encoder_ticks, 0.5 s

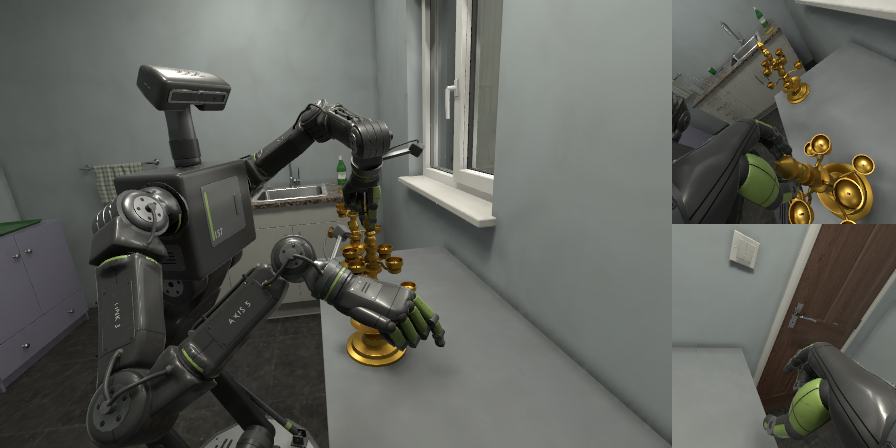R joints 29 40 -20 120 16 -79 59, 553 -262 250, 43 16 -89, 86 -38 35, 41, tips 15 8 124, 15 85 125, 6 43 74, -10 40 66, -22 39 60. L joints 122 -4 -117 69 125 -115 171, 450 39 349, 0 0 -100, 37 -93 0, 33, tips 15 -23 124, 24 -71 125, 6 -71 125, -10 -40 66, -22 -40 59. Torso joints 456. Base. Camera 555 -708 572, -23 93 -28, 97 22 -8
2379,2504,1821,3416,2230,1150,2724,41,15,8,124,15,85,125,6,43,74,-10,40,66,-22,39,60,3432,2007,713,2830,3472,741,3995,33,15,-23,124,24,-71,125,6,-71,125,-10,-40,66,-22,-40,59,456,0,0,2048

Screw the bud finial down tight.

2380,2504,1821,3416,2230,1149,2724,41,15,9,124,15,86,125,6,44,74,-10,40,65,-21,39,60,3442,2038,756,2928,3368,773,3879,11,16,-35,122,24,-62,124,6,-62,124,-10,-40,65,-21,-40,59,455,0,0,2048
